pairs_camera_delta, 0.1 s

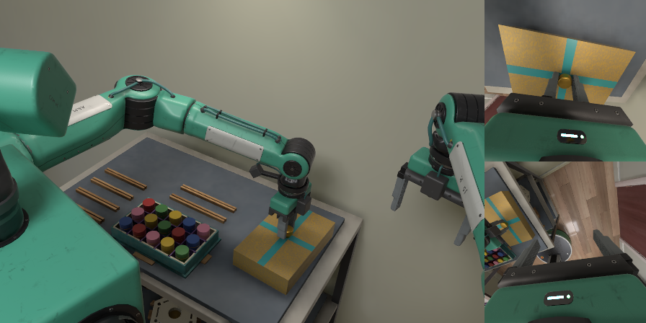R 327 103 822, -5 81 58, 72 43 -55, 110. L 105 163 1117, -6 81 58, 58 -45 68, 27. Base. Camera 858, 5 -81 -58

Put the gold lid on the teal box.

R: position x=+0 y=+0 z=+0 | L: position x=+0 y=-5 z=-4 rotation rx=-0.1 ry=+0.0 rz=+0.0 grip=-27 | base forward=+0 left=+0 turn_left=+0.0
